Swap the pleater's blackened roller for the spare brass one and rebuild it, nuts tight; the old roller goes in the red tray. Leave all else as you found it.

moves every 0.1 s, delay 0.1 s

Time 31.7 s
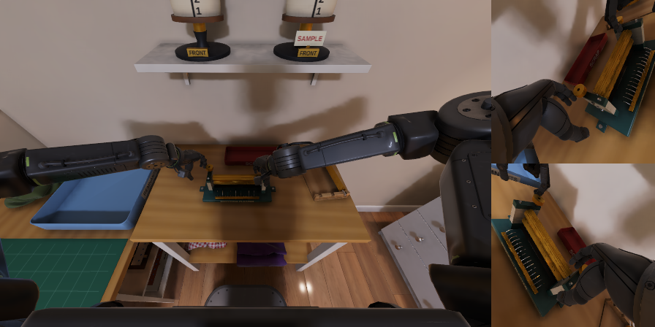C549 R518615331500600500463500593051t513507604i521570605m506571605r491534555l482533550e594538296 L459615337500600500453500412051t513493604i520429605m505429605r492466556l482467550e389550275 E500549

R528500506e519497487 L524500483e507500510
R533500511e519496486 L531500484i502497500e512500515
R531501517i500501500m495504501e515497489 L532500491i503494501e514500518
R522503520m496509502e504498496 L530502499m502497500
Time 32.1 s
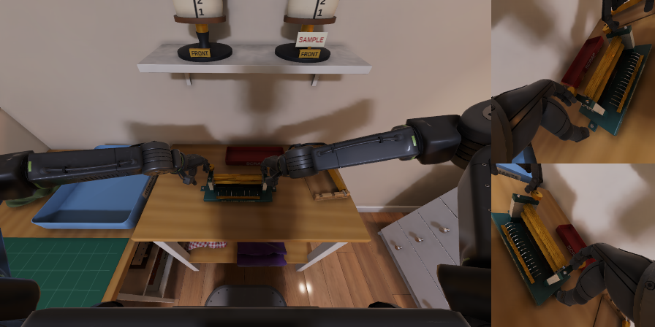C549 R526615332500600501462499592048t513507604i520571605m508565604r491534555l482533550e602538292 L465615332500600501454501411049t513493604i519431605m503431605r492466556l482467550e391551278 E500549

R508503519i500505500m498504500 L519503508i501499500m502491502
R494501515i500504500m500501500 L507502513m502491501
R483498505i500501500m501499500 L494499513i500501499m501498500
R476497497 L484498513i500501500
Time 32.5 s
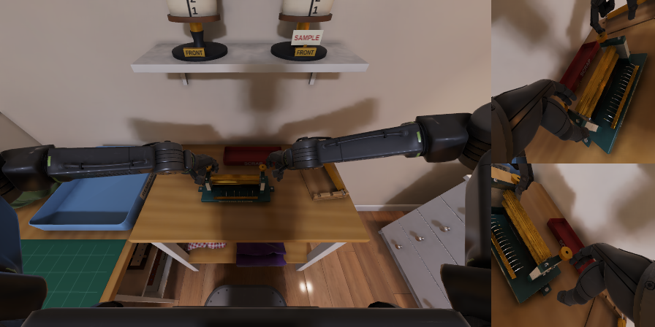C549 R528615337500600500463500593053t513507604i520572605m504573605r491534555l482533550e600537290 L470615332499600500453500412053t513493604i520428605m506428605r492466556l482467550e393551281 E500549

R473498491 L478499514m499502500
R471499486i502497500 L472499514
R474499482i502492501 L471499507m497506500
R482499479i501492500m501495499e490500506 L475499499m499505500
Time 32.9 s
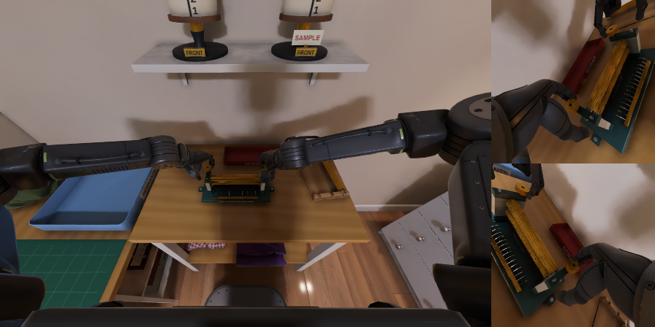C549 R521615336500600500463500593057t513507604i519577605m504576606r491534555l482533550e594537294 L465615337500600500452500412055t513493604i521426605m506425605r492466556l482467550e391550279 E500549

R493499481i500498500m502491499 L484499491i498506500m500501500
R505499485m501492499 L494499486i499505500
R516500492i500502500m500498500 L505500484i500502500m500499500
R524501499m500501500 L515500483i500499500m500499500
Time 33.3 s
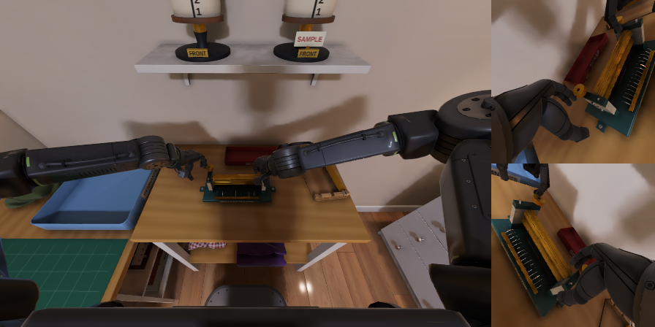C549 R518615331500600500463500593051t513507604i520570605m506570605r491534555l482533550e594538296 L459615337500600500453500412051t513493604i520429605m505429605r492466556l482467550e389551275 E500549

R528500506 L524500483
R532501512 L531500484e511500516
R531501518m495505501 L532500491i503495500
R522503520m496509502e504497496 L530501499
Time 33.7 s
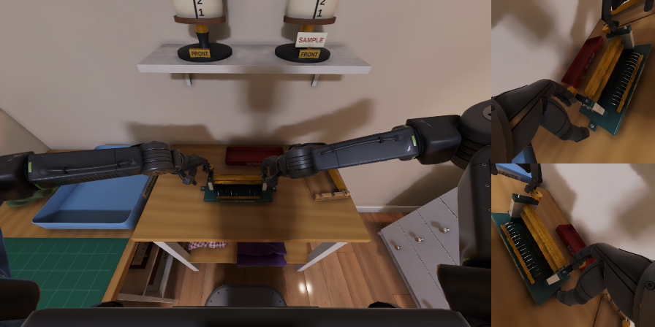C549 R526615332500600501462499592048t513507604i520571605m508564603r491534555l482533550e602538292 L465615332500600501454501411049t513493604i519430605m502433605r492466556l482467550e391551278 E500549

R509503519i499506500e497497502 L520503508m503490501
R495501515i499505500m500501500e490497507 L507503513m502491501
R483498505i500501500m501499500e486498510 L494499514i500501500m501498500
R476497497e483500512 L485497514m500501500
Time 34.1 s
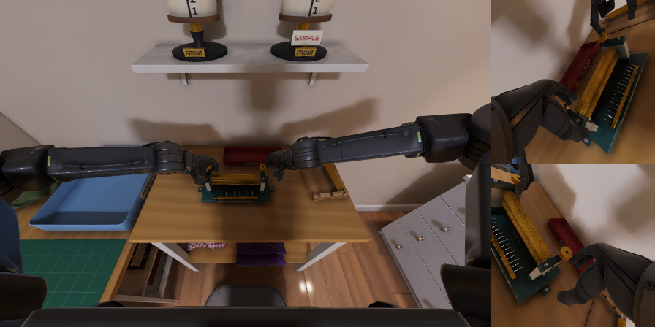C549 R528616337500600500463500593053t513507604i520572605m504573605r491534555l482533550e600537290 L470615332499600500453500412053t513493604i520428605m506427605r492466556l482467550e393551281 E500549

R476497500e480500513 L487497517
R479497509i502497500e481500512 L497497521m499505500
R486497513i502493500e484498509 L503497518m499505500
R493498510i501497500 Lm499502500
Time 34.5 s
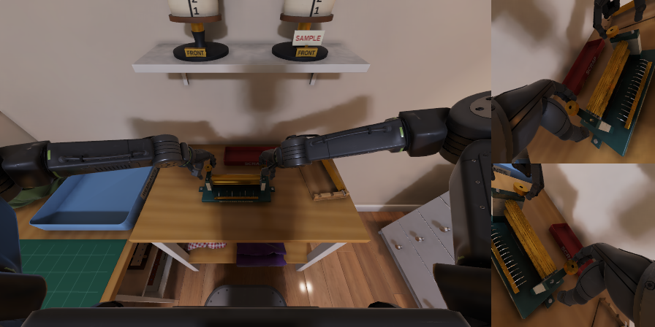C549 R522615339500600500463500593053t513507604i520574605m505572605r491534555l482533550e594537294 L468615339500600500453500412053t513493604i520429605m506427605r492466556l482467550e393550282 E500549

L503499504m500499500
Ri500501500 Lm500499500
hold
hold
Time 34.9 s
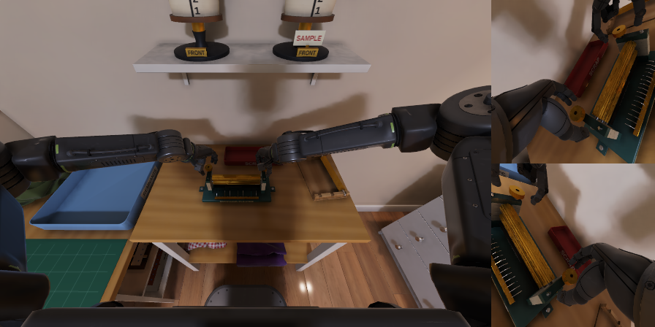C549 R520614341500600500463500593052t513507604i520571605m505572605r491534555l482533550e592536296 L469614342500600500453500412052t513493604i520429605m505428605r492466556l482467550e395549283 E500549

Rt500505500i500496500m500497500 Lt500496500i500504500m500504500
Rt500506500i500494500m500495500 Lt500495500i500505500m500505500
Rt500506500i500494500m500495500 Lt500495500i500505500m500505500
Rt500505500i500495500m500495500 Lt500495500i500505500m500505500
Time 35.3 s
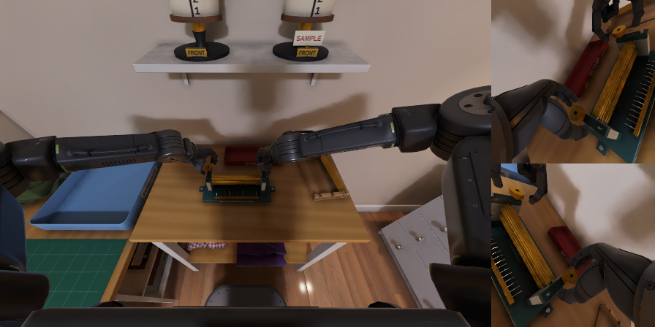C549 R520614341500600500463500593044t513511604i520567605m505568605r491534555l482533550e592536296 L469614342500600500453500412045t513489604i520433605m505432605r492466556l482467550e395549283 E500549

Rt500504500i500495500m500495500 Lt500496500i500505500m500505500
Rt500504500i500496500m500495500 Lt500496500i500505500m500505500
Rt500503500i500495500m500495500 Lt500496500i500505500m500505500
Rt500503500i500496500m500495500 Lt500496500i500505500m500505500
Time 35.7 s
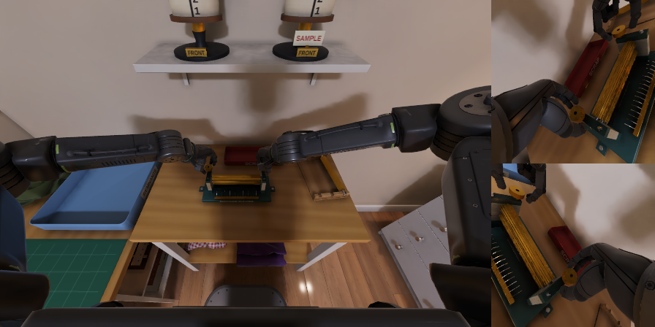C549 R520614341500600500463500593033t513516604i520561605m505562605r491534555l482533550e592536296 L469614342500600500453500412034t513485604i520439605m505438605r492466556l482467550e395549284 E500549

Rt500503500i500496500m500495500 Lt499496500i500505500m500505500
Rt500503500i500496500m500495500 Lt499496500i500505500m500505500
Rt500504500i500496500m500495500 Lt500496500i500505500m500506500
Ri500501500m500500499 Lt500496500i500505500m500506500
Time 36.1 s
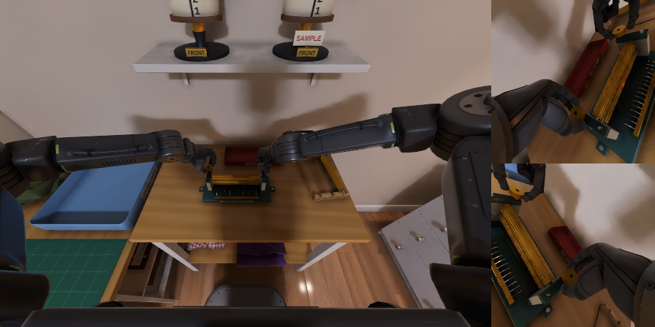C549 R520614341500600500463500593025t513520604i520557605m505557606r491534555l482533550e592536296 L469614342500600500453500412024t512480605i520444605m505444606r492466556l482467550e395549283 E500549

Rt500504500m500500499 Lt500498500i499501500m500502499
Rt500501500i499498500m500498499 Lt501492498i499503499m500503498r500500499l500500499
Rt500505499i499495499m500494499r500500499l500500499 Lt501487497i499505498m500506497r500500497l500500498
Rt500509498i499493499m500491498r500500497l500500498 Lt501486496i499506498m500507497
R500499499500495500500t501510498 L500499499500495500500t501486496i499508498m500509497r500500497l501500498
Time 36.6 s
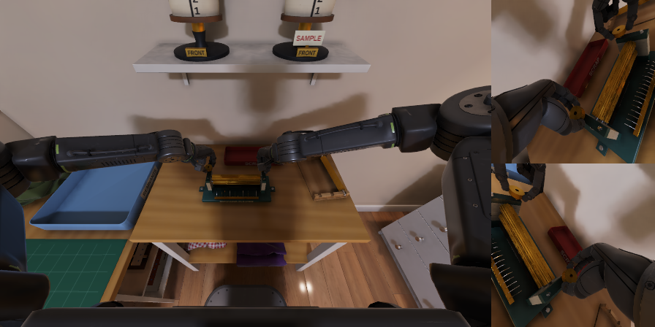C549 R520614341500600500463500593022t513522604i520556605m505556605r491534555l482533549e592536296 L469614342500600500453500412021t513478604i520446605m505445606r492466554l482467549e396549283 E500549

R501500498500478500500t501511497i499494498l501500498 L501499499500478500500l501500498
R501500498499460500500t501512497i499493498m500492497r500500498l501501498e509495494 L501499499500461500500r500500498
R501500497500453500500r500500498 L501499499501454500500r500500498l500500498
R501499499501455501500r500500498l500500498e503499498 L501499499501455500500e524500521
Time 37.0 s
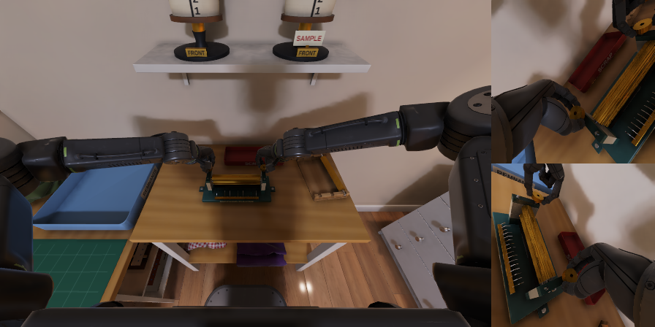C549 R520615341501600499437502578020t513523604i520556605m505556606r491534552l482534547e594535294 L469615342500600499479499402020t513478604i520446605m506445606r492466551l483467547e397551285 E500549

R500499500501458501500r500500498l500500498e510525499 L501499498501457500500i499507498m499508497r500500498l500500498e530486523
R500499500501455501500 L501499498500453500500e541471528
R501499499500448501500r500501498l500500498 L502500498500448501500e557453531
R501499498500442502500 L501500499500443501500r499499499l500499499e572442529
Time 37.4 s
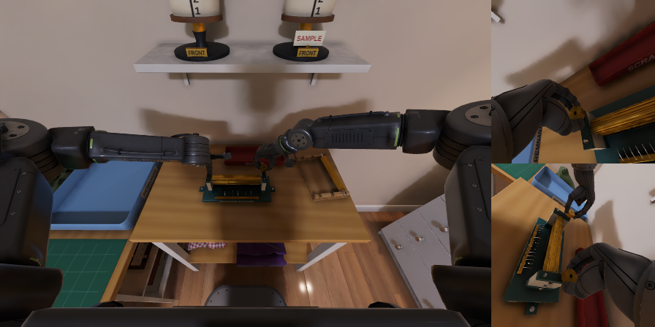C549 R520614342502600500407502536020t513522604i520555605m505555605r491534550l482534545e597540294 L469614342501600500533499406020t512478604i520446605m505445606r492467549l482467545e407547293 E500549

R500499498500439502500 L499499499500440502500e578443522
R500499498500439502500r500501498l500501499 L499498499500439502500e577457515
R500498498500441501500 L499497499501440501500e569471509
R500492498500457501500 L500491499501456501500t501488497m500509497r500499499l500499499e548478502
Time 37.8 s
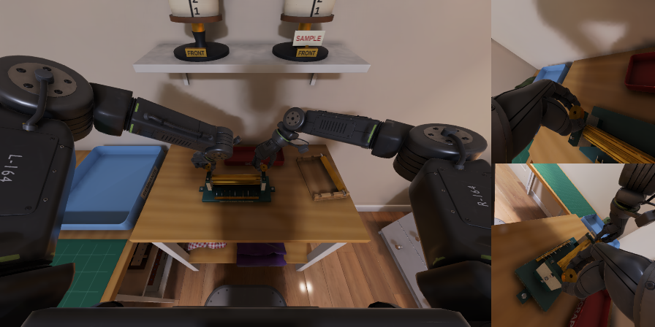C549 R520614342500600500406500466021t513522604i520555605m505555605r492535548l482534543e591554298 L469615342500600500586500449020t513477604i521446605m505445606r491466548l482466544e430529301 E500549

R501485497 L499484498e525481497
R510482491500496500500 L491482492500496500500e500480492
R521484484500508499500 L480484485500509500500e484476487
R531490478500516499500 L468490479500516500500e472476484
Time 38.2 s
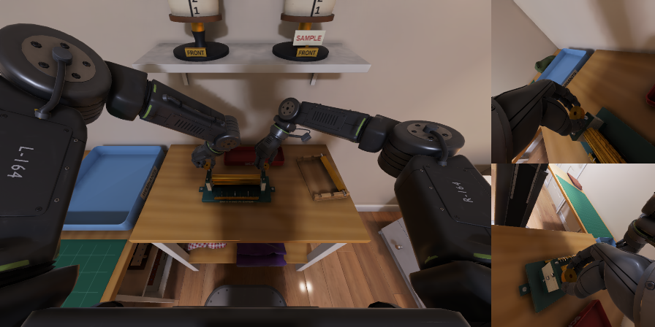C549 R522610340499600500418499442020t513522604i520555605m505555605r492535547l482535543e584554300 L467610340500600501597500474020t512478604i520447605m505446606r492465547l482465543e441522300 E500549

R537496474500520500500 L461495475500519500500e465478481
R539499473500521500500 L459499473499521500500
R539502472499521500500 L459502472499521500500e452493479
R536507475499521500500 L464507475499522500500e447508481
